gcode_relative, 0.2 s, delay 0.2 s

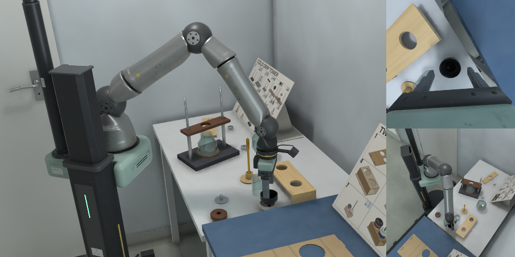R 104 -537 85, 0 0 -100, -99 -12 0, 82. Base. Camera -1237 -926 954, 82 40 -41, 40 -91 -9

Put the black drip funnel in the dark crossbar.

G91 G1 X0.8 Y-1.1 Z-13.8
